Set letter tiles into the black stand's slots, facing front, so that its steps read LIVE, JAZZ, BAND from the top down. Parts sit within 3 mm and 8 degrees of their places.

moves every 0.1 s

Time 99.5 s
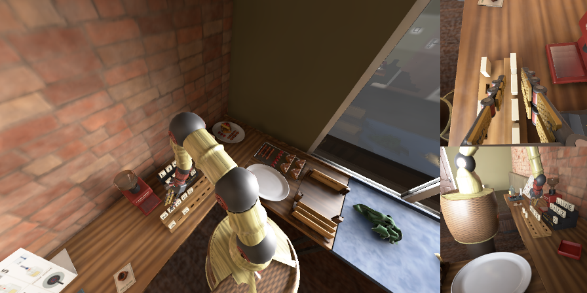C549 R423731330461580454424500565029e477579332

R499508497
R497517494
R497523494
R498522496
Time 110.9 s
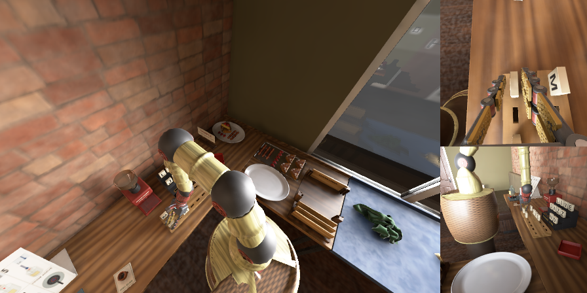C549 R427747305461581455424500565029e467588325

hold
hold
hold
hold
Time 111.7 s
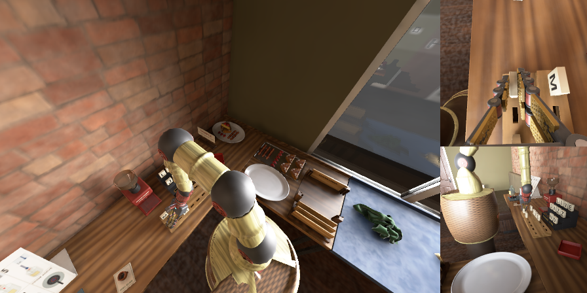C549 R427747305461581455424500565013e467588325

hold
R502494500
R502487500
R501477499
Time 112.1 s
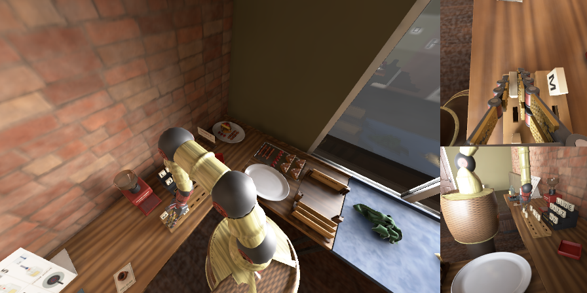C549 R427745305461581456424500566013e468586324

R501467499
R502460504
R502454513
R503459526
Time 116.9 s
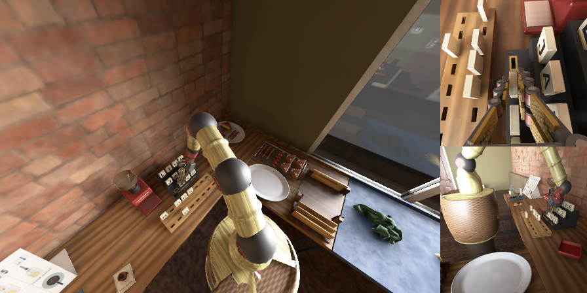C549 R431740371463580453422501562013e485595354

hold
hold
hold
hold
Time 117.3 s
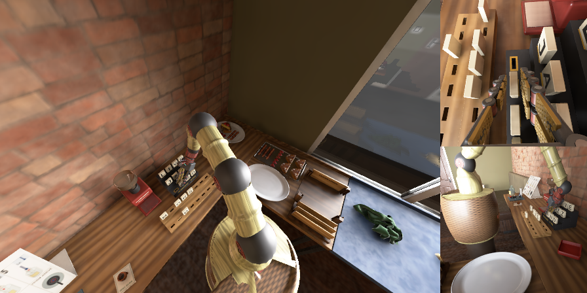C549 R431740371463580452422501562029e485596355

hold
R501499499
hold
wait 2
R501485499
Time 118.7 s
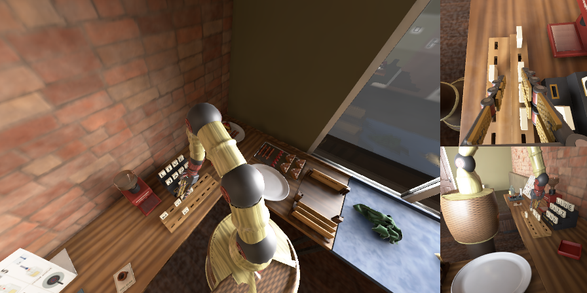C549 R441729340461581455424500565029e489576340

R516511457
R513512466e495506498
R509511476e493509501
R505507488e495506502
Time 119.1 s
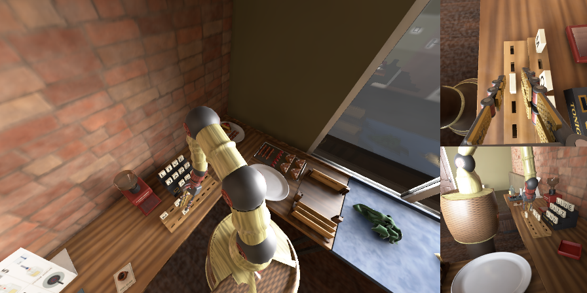C549 R446735328461581455424500565029e487577338

Re498503502
hold
hold
R499507497
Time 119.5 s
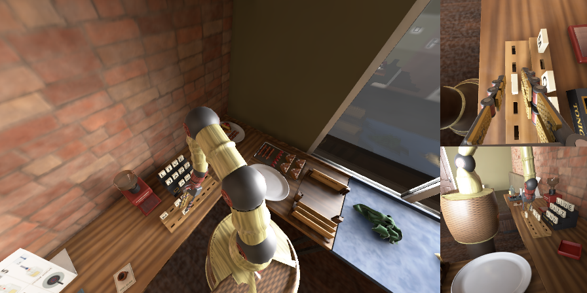C549 R446735327461581455424500565029e487577337

R496517495500501500500
R496523494
R497522497
R499517497
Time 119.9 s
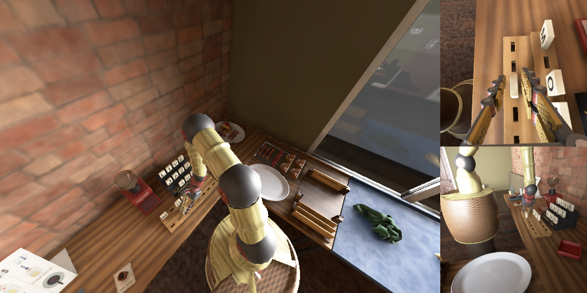C549 R444745325461581455424500565029e483585340

R501511499
R502505500
hold
hold
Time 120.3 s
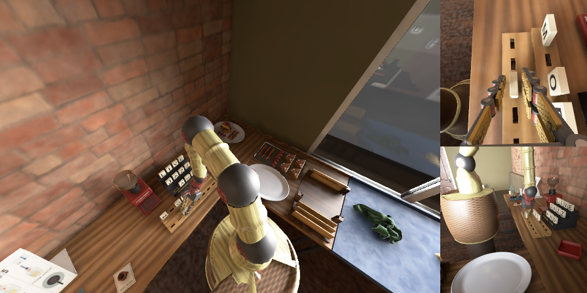C549 R444747325461581455425500566029e482589341

R501498499
R501498499500500500471
hold
hold
hold
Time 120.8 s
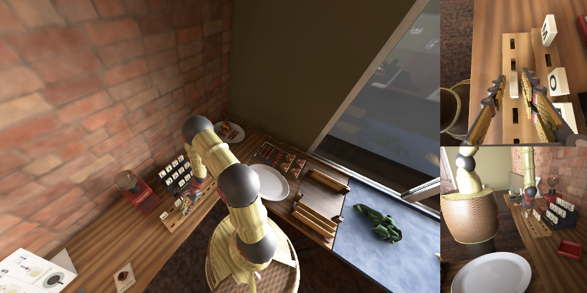C549 R444747325461581455425500566028e482588341

hold
hold
hold
hold
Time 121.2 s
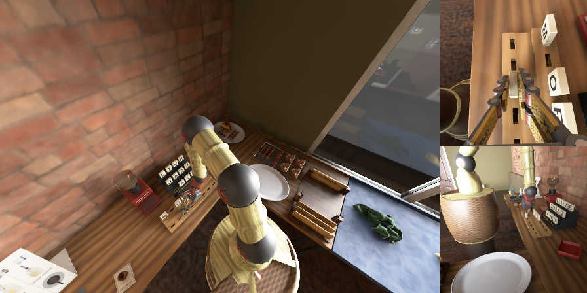C549 R444747325461581455425500566013e482588341

hold
hold
R501497500
R501491500
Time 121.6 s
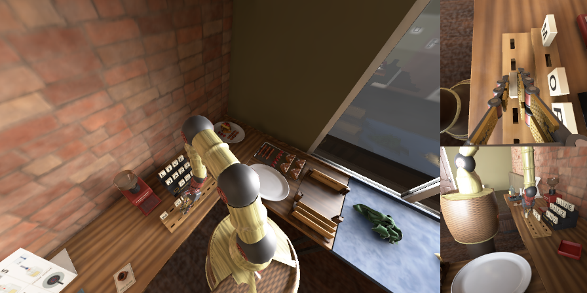C549 R444747325461581455425500566013e482588341

R502483500
R502473499
R501464500
R497456506500499500500
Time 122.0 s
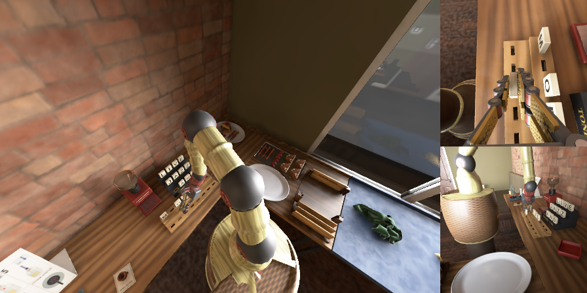C549 R444737325461581456425499566013e485579336

R493453513499498500500
R485464526
R477478538499498500500
R473491545499498500500
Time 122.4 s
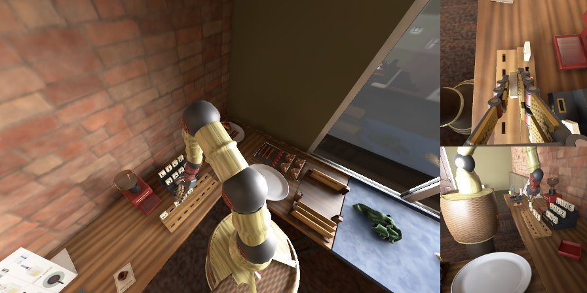C549 R437722336462581455423500564013e486570335

R472498548
R475501544500499500500
R478501538
R483501529
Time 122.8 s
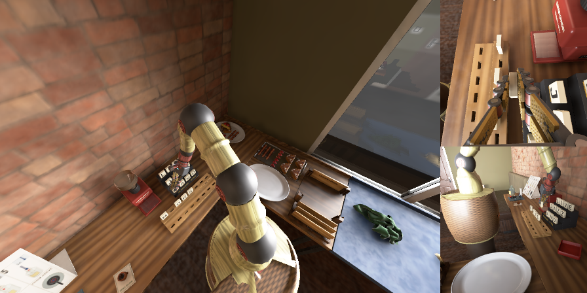C549 R426722354464581453422502562013e483577340

R488501521
R494500511
hold
hold
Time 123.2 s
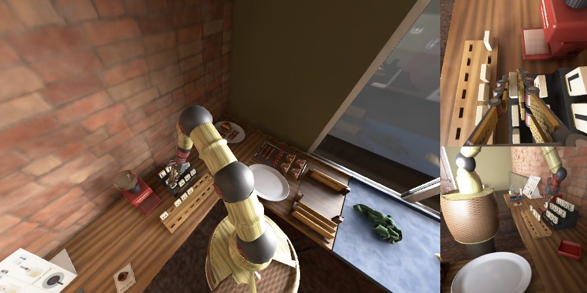C549 R423723360464581453422501563013e482580343

hold
R502510500
R502522501500499501500
R502526500
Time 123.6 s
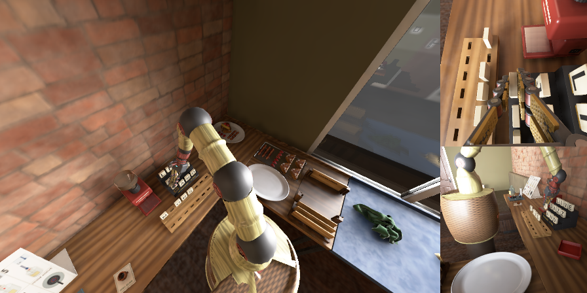C549 R422728360464581453422501562013e480584346

R501522500
R501515499
R502510498
R502506499
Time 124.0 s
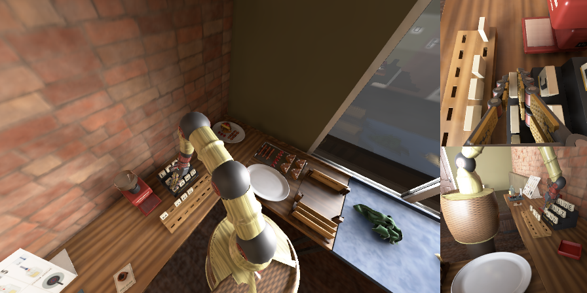C549 R423736360463580453421500562013e479590347

R502506500
R501506500
R501507500
hold
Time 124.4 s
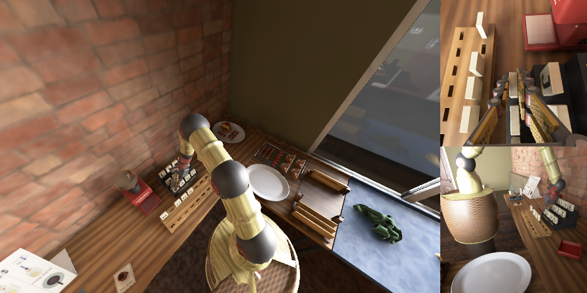C549 R423740360463580453421500562013e478593349

hold
hold
R502499499500500500516
hold
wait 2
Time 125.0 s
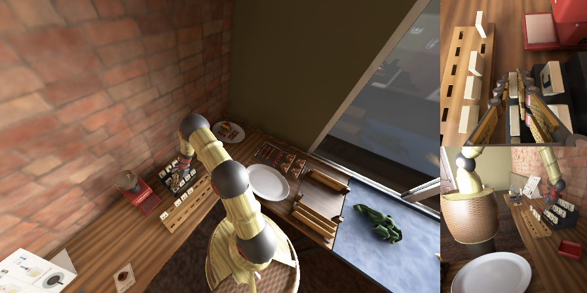C549 R423740360463580453421500562013e478593349

hold
hold
hold
hold
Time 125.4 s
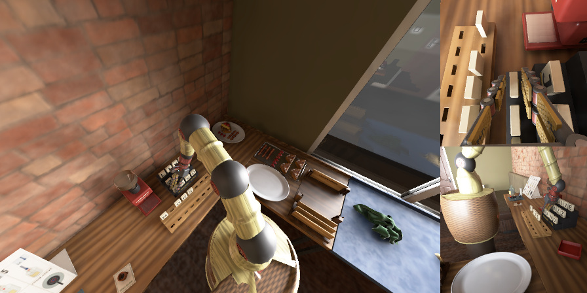C549 R423740360463580453421500562029e478593349

hold
hold
R501485500
R501471499
R504459498
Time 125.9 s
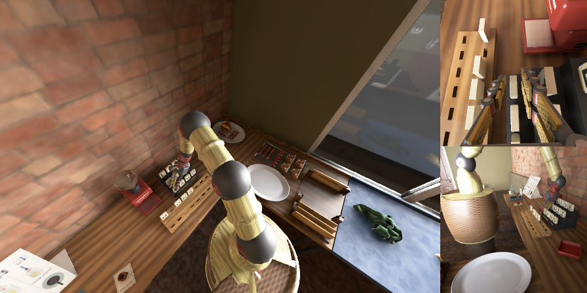C549 R423732360463580453422500562029e480589347

R509455492
R518456485
R528463477
R535472471
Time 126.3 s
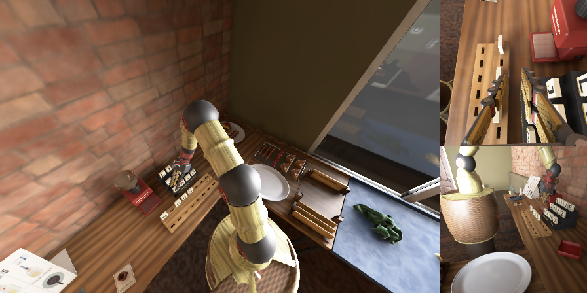C549 R431716353463581454422499562029e487573339

R537478468
R536482469
R533485473
R526488479
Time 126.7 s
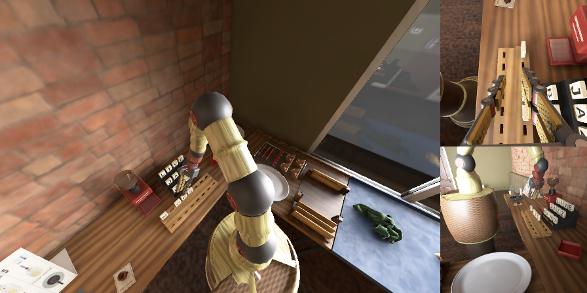C549 R445709341463581454422499562029e495562331

R518491484
R510495491
hold
R502499500499500500500
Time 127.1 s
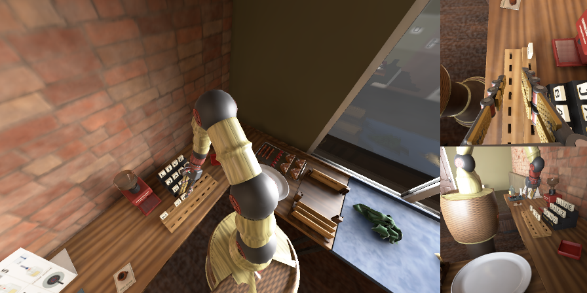C549 R448707338463580453422500562029e498559328

hold
R501499499500500500540
R501498498500500500540
R501498499500500500540
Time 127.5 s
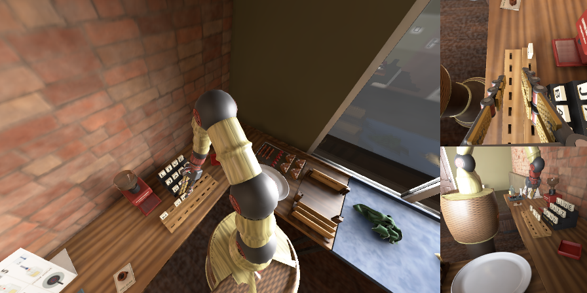C549 R449707338463580453422500562029e498559328

R502498500500500500540
R501499500500500500540
R501499499500500500540
R501499499500500500540
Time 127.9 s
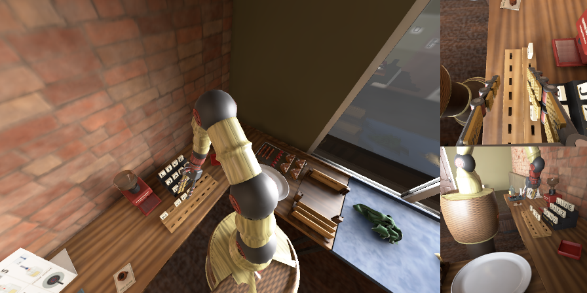C549 R449707338463580453422500562055e498559328

R501498499500500500540
R501498500500500500540
R502498500500500500540
R502499499500500500540
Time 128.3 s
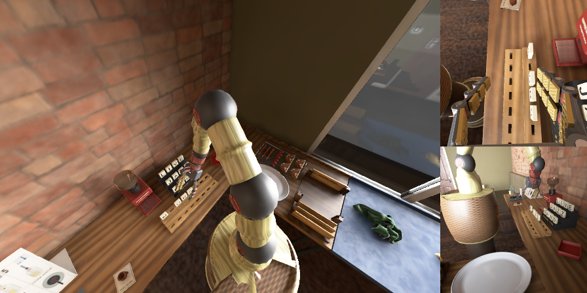C549 R449707338463580453422501562091e498559328

R501499499500500501540
R501499499500500501537
R501498500500500500500
hold
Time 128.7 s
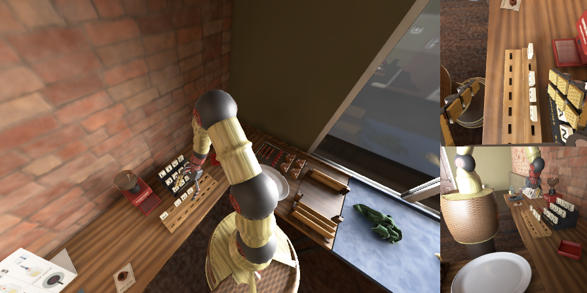C549 R449707338463580453422500562126e498559328

hold
hold
hold
hold
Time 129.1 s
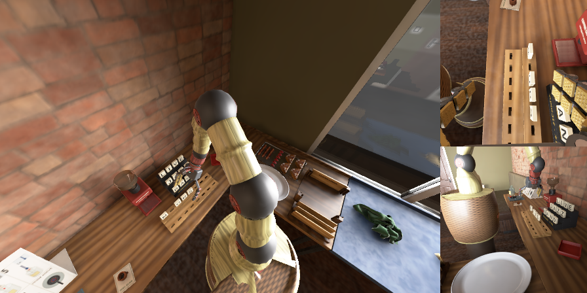C549 R449707338463580453422500562132e498559328

hold
hold
hold
hold
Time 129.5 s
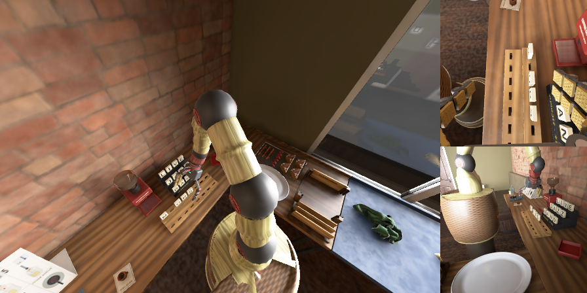C549 R449707338463580453422500562132e498559328

done
